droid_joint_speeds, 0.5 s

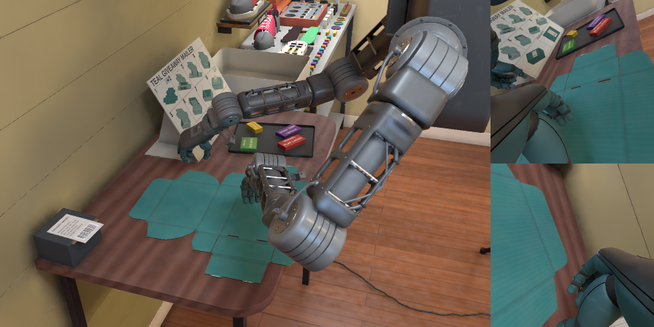R joints 31 13 -46 72 -2 -61 13, 628 -127 915, 12 -43 -90, 91 40 -7, 32, tips 14 21 126, 20 75 127, 4 62 121, -12 64 120. L joints 32 41 -77 108 31 -42 17, 382 36 894, 0 -1 -100, -56 83 -1, 78, tips 15 0 124, 21 -93 125, 4 -93 125, -12 -94 122. Torso joints 611. Base. Camera 71 1099 1741, 26 -80 -54, -95 -30 -2

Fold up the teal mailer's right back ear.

[0.00, 0.00, 0.00, 0.00, 0.00, 0.00, 0.00, 0.25, 0.002, -0.046, -0.006, -0.007, 0.041, -0.007, 0.002, -0.020, -0.071, 0.003, -0.032, -0.087, 0.00, 0.00, 0.00, 0.00, 0.00, 0.00, 0.00, 0.19, 0.000, 0.000, 0.000, 0.000, 0.000, 0.000, 0.000, 0.000, 0.000, 0.000, 0.000, 0.000, 0.000, 0.000, 0.000, 0.000]
